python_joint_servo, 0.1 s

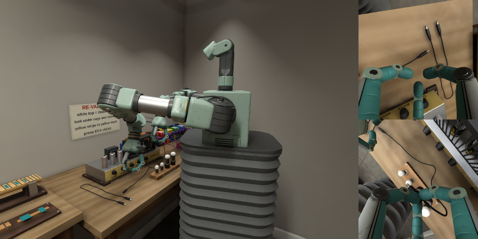R joints 99 51 -102 128 117 -75 -172, 391 -143 160, 1 35 -94, -4 -94 -35, 2, tips 0 -6 127, 10 4 131, -10 4 131. L joints 100 9 -119 101 124 -99 26, 448 83 83, 2 35 -94, 5 94 35, 20, tips 0 18 132, 16 -9 132, -16 -9 132. Torso joints 419. Base. Camera 22 848 482, 23 -96 -17, -97 -24 1
right.servo_j([1.732, 0.895, -1.774, 2.243, 2.039, -1.301, -2.998])
right.gripper.move(0.002)
right.move_thumb(0.000, -0.006, 0.127)
right.move_index(0.010, 0.004, 0.131)
right.move_middle(-0.010, 0.004, 0.131)
left.servo_j([1.753, 0.159, -2.069, 1.768, 2.167, -1.723, 0.452])
left.gripper.move(0.020)
left.move_thumb(0.000, 0.018, 0.132)
left.move_index(0.016, -0.009, 0.132)
left.move_middle(-0.016, -0.009, 0.132)
torso.move(0.419)
base.move(0.000, 0.000, 0.000)

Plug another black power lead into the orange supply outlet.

right.servo_j([1.714, 0.904, -1.752, 2.242, 2.045, -1.323, -2.996])
right.gripper.move(0.000)
right.move_thumb(0.000, -0.001, 0.126)
right.move_index(-0.004, -0.002, 0.120)
right.move_middle(0.004, -0.002, 0.121)
left.servo_j([1.730, 0.152, -2.073, 1.757, 2.141, -1.713, 0.452])
left.gripper.move(0.021)
left.move_thumb(0.000, 0.018, 0.133)
left.move_index(0.016, -0.010, 0.133)
torso.move(0.420)
